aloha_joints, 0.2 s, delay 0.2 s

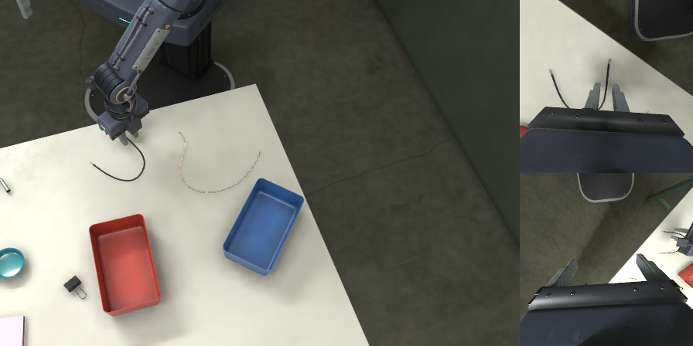R joints -43 28 -12 84 -11 79 35, 431 -25 283, 0 0 -100, 0 100 0, 110. L joints 17 37 9 104 -39 42 98, 454 279 26, 0 0 -100, -98 21 0, 22. Torso joints 498. Camera 924 818 1221, -42 -16 -89, -52 85 9
[0.294, 0.647, 0.151, 1.821, -0.685, 0.736, 1.713, 0.20, -0.752, 0.494, -0.216, 1.467, -0.199, 1.381, 0.608, 1.00, 0.498]

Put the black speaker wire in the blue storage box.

[0.293, 0.667, 0.139, 1.820, -0.695, 0.715, 1.721, 0.20, -0.752, 0.494, -0.216, 1.467, -0.199, 1.381, 0.608, 1.00, 0.498]
